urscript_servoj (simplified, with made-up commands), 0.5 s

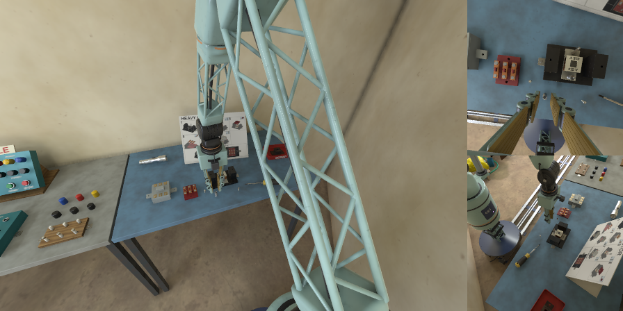R joints -6 34 124 0 22 8, 645 66 66, 0 0 -100, -3 -100 0, 30. Torso joints 143. Base. Head -20 38. Camera 61 180 725, 74 -27 -61, -34 -94 0
servoj([-0.1058, 0.5956, 2.1637, 0.0035, 0.3826, 0.1335])
rq_move(211)
set_torso([0.143])
set_base([0.000, 0.000, 0.0000])
set_head([-0.3510, 0.6617])

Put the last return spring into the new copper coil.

servoj([-0.1059, 0.6345, 2.1709, 0.0037, 0.3357, 0.1333])
